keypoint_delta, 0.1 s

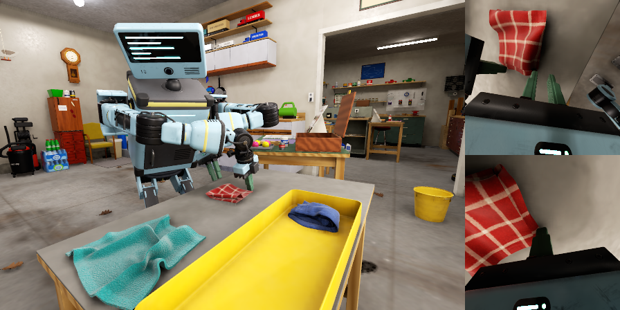R 65 287 844, 17 96 24, 57 -29 77, 0. L -72 256 897, 32 89 -31, -74 44 51, 21. Base. Camera 302, 0 18 98, 100 2 0

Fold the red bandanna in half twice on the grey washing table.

R500503500500500500500500500 L505492496488503510490508508 B500500500
